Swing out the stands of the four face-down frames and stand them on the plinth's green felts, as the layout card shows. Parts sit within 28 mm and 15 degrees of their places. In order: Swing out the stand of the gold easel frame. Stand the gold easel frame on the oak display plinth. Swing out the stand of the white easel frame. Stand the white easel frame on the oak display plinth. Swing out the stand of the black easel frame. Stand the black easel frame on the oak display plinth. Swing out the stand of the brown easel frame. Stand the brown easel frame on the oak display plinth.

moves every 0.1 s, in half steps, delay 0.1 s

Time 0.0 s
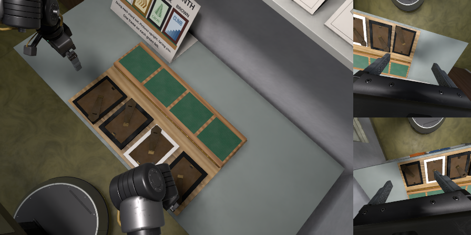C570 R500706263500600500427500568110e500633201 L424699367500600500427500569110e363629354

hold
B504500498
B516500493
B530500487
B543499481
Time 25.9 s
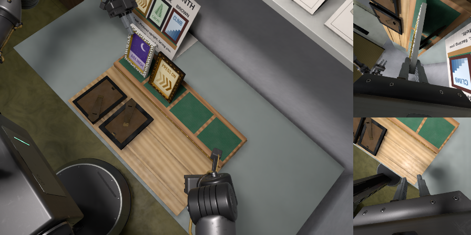C570 R530711273492596525600507504026e529644193 L474728413545554429568532566015e393672409

L498512499
L496510498
L499506497502500501531
hold
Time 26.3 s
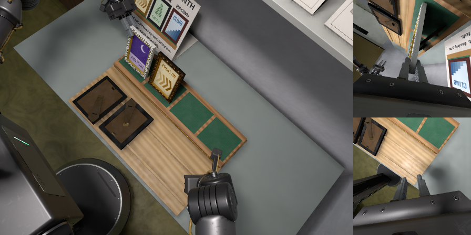C570 R530711273492596525600507504026e529644193 L474730413545554429567532567015e392673410

L498502499500500500500
hold
hold
hold
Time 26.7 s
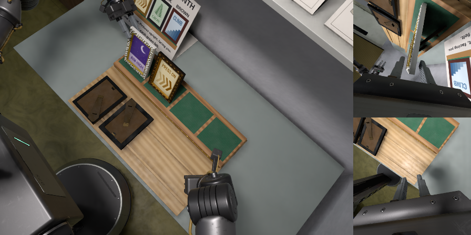C570 R530711273492596525600507504026e529644193 L473731413545554429567532567046e392673410

hold
hold
R495500506500506504520 L500478509
R488498516500510509500 L498452519
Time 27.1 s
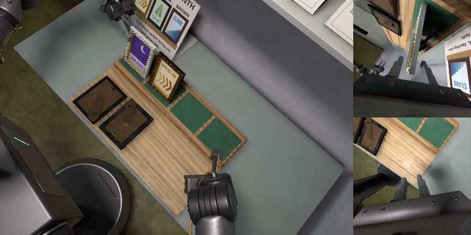C570 R529711273491596525600509503026e529644194 L473729414545554429567532567046e392673409

R482498525500514513500 L492424518
R475498530500518518500 L481408507
R469498538500520520500 L465410470
R464496545498524523500 L452430433504500502500
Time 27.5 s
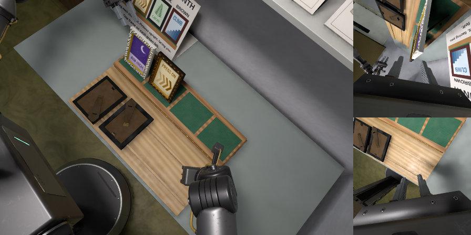C570 R525710280483595527597521490043e531645199 L470711414545554429567532567046e386662409

R461496550496528527500 L444464407513500510500e393442503
R460494552495528529500 L445496397524498520480e413444492
R463496551495528529500 L459522390534498527500
R463498551495528529500 L472540390539498529500
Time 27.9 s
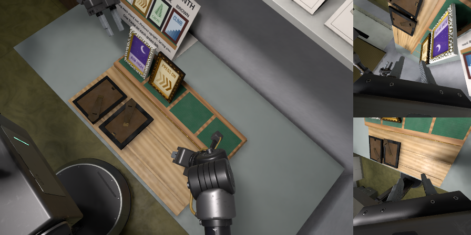C570 R517709290471591528589537472046e532646205 L459708396541567438563529572033e370653409

R463498551493528530500e508512539 L481550390539496529500
R463498551490526531500e508512539 L486554394536496528500
R459494554490526531500 L492558395532496526500
R459494554488526530500 L497560397531496523500
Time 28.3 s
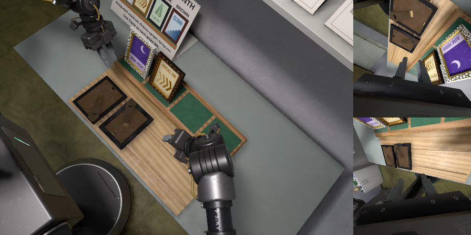C570 R507709302455584530568554450046e535650216 L456721369524590464554519582026e377642404

R462496553488524530500 L503564395530498521500e619470454
R464496549488524530500 L507566395526498519500e634476441
R465496546487522527500 L509566396525498518500e642488428
R469496543488518525500 L510564399524496516500e644500415
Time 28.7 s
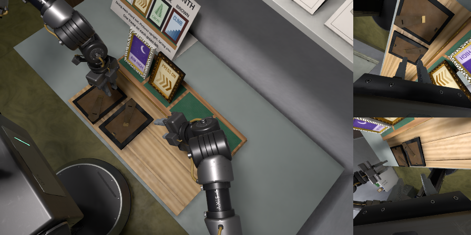C570 R499708313443576531545560434046e536655226 L457735347510598484550509586026e405637392

R471496537488516521500 L510562408520496514500e635510406
R477496529490512517500 L510556418516498512500
R484498521494508513500 L507544437514498509500
R486498516496506509500 L506530454511500505500
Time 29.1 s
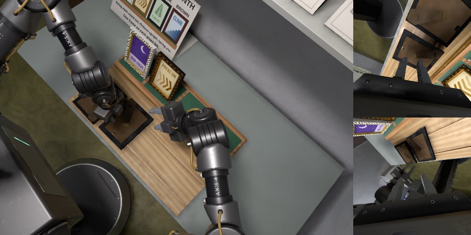C570 R495707320436570531531560426046e537659232 L459747329501600498548501588026e430640373

R491498509 L505514476
L501504494500500500500
hold
hold
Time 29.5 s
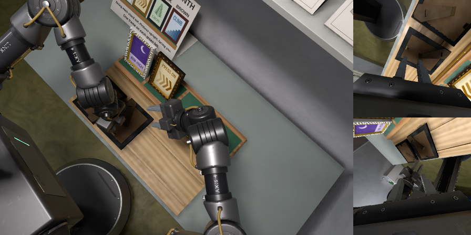C570 R493707321435570531528560425046e537660233 L459749326501600500548500588026e434642369

B500500501
B500500510
B500500526
L496500503 B500500543
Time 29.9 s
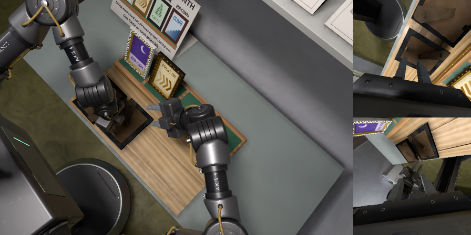C570 R492707324434569529531560426046e538660238 L457749328500600500545500589026e430642370

R496500507 L495500506 B500500555
R494500506 B500500562
R496500502 B500500563
B500500558
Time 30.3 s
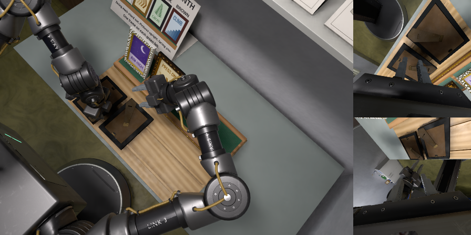C570 R478707342430570517544560433046e539660265 L443749340501600500528500596026e409642376

B500500547
B500500531
R503500497
R504500496 L504500498
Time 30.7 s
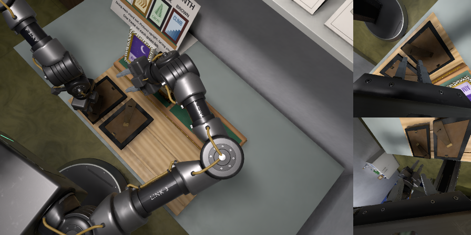C570 R468707350429570509550560438046e537660279 L434749344501600500519500598026e397642377

hold
R503498497
hold
L497500500
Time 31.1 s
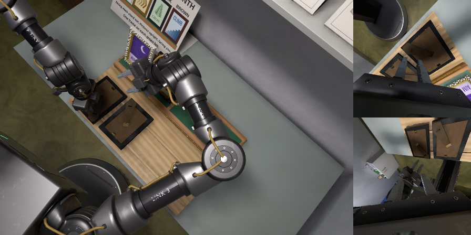C570 R470707349429570510550560438046e538660278 L435749344501600500519500598026e398642377

hold
hold
hold
hold
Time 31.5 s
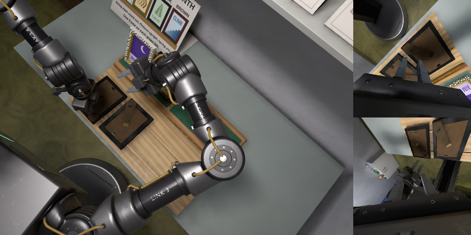C570 R470707349429570510550560438046e538660278 L435749344501600500519500598026e398642377

L497514500
L496530499
L496546496
L496556496
